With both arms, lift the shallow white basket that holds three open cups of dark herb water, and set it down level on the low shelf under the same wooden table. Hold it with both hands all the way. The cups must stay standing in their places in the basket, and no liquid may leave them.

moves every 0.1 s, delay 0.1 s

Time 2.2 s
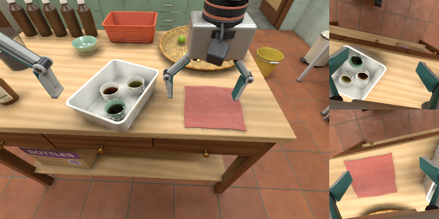C550 R523573320500600500400500505144e604505298 L433553304500600500400500505144e357516279

L501501501500498500500
L501503502500496499500
L502504504501493498500
L502505505502490497500
L503506507503486497500e498512503
L504507509503483496500e497516504
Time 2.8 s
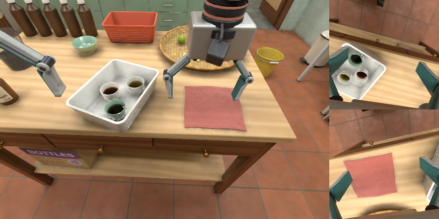C550 R523573320500600500400500505144e604505298 L433555305502600502400502497144e356518280

L504508510503480495500e497518504
L504509512504477494500e496520503
L504509512504474493500e495522502
L505510513504471492500e495522501
L505510514504469491500e495524501
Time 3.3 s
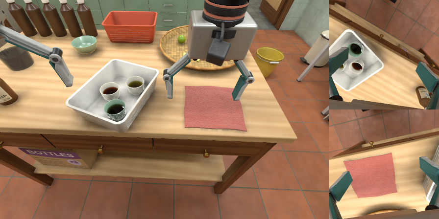C550 R523572320500600500400500505144e604504298 L435557309508599508406510468144e355525281

L505510515503466489500e495524499
L504510517503464488500e494527498
L503510517502462487500e494527497
L502509517502460486500e492529495
L500509517501459484500e493530493
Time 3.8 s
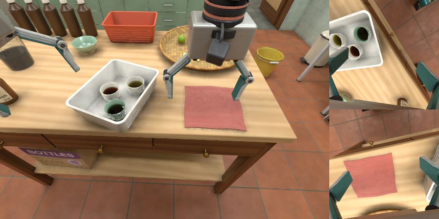C550 R523572320500600500400500505144e605505298 L437561315517597518434524429144e353536281

L499508518501458483500e493528491
L497507518500457483500e493527491
L496506517500457482500e493525489
L495506518499458482500e492525488
L493505517499458481500e493524487
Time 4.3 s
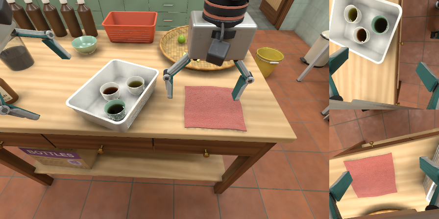C550 R523572320500600500400500505144e605505298 L436564321524593529483533407144e351544278

L492504516499459481500e493522486
L491503515499460481500e494519486
L490503514498462481500e493519485
L489503513498465481500e494517485
L489502512499467482500e494515485
